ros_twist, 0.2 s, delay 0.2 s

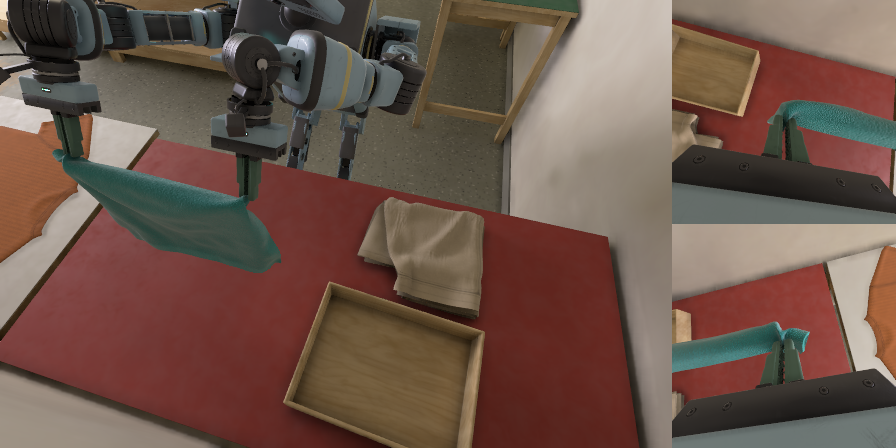R 688 -252 357, 52 1 -85, 2 -100 0, 4. L 685 100 350, 52 1 -85, 1 -100 -1, 6. Base. Camera 992 348 833, -50 -15 -85, -28 96 0

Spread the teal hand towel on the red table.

right_twist: {linear: {x: 0.079, y: -0.001, z: -0.106}, angular: {x: 0.02, y: 0.05, z: 0.01}}
right_gripper: {position: 0.006}
left_twist: {linear: {x: 0.075, y: -0.002, z: -0.107}, angular: {x: 0.04, y: 0.08, z: 0.01}}
left_gripper: {position: 0.006}
cmd_vel: {linear: {x: 0.000, y: 0.000}, angular: {z: 0.00}}
